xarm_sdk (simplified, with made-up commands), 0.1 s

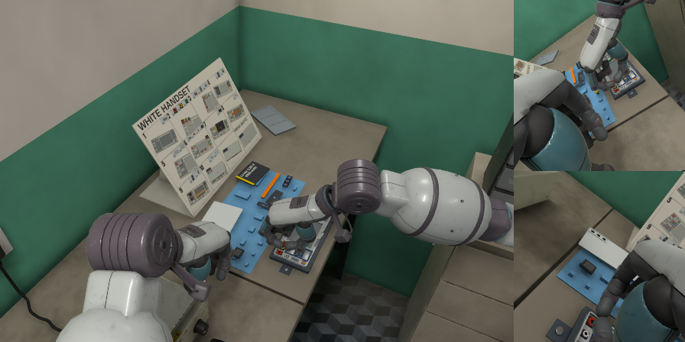R 595 -412 33, 7 1 -100, 99 13 8, 0, tips 24 46 134, 27 69 136, 9 54 85. L 641 -190 154, 0 0 -100, -2 100 0, 30, tips 21 -33 153, 30 -83 155, 6 -83 154. Base. Camera 368 145 786, 35 -66 -66, -88 -47 0
right.set_servo_cartesian([594.8, -411.7, 33.3, 175.6, -0.2, 97.5])
right.set_gripper_position(0)
right.move_thumb(23.8, 46.5, 133.7)
right.move_index(27.2, 68.6, 135.9)
right.move_middle(8.9, 54.1, 85.2)
left.set_servo_cartesian([641.1, -189.8, 153.7, -179.8, -0.1, -178.7])
left.set_gripper_position(216)
left.move_thumb(21.0, -32.6, 153.1)
left.move_index(29.7, -83.2, 154.6)
left.move_middle(6.0, -83.3, 154.0)
base.move(0.0, 0.0, 0.0)

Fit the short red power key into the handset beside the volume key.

right.set_servo_cartesian([570.9, -447.3, 32.6, 176.1, 0.0, 92.7])
right.move_thumb(24.1, 49.3, 132.6)
right.move_index(27.6, 65.9, 134.7)
right.move_middle(8.8, 53.8, 84.9)
left.set_servo_cartesian([641.4, -189.9, 153.3, -179.9, -0.1, -178.7])
left.move_thumb(21.0, -32.7, 152.6)
left.move_index(29.7, -83.3, 154.2)
left.move_middle(6.0, -83.5, 154.1)
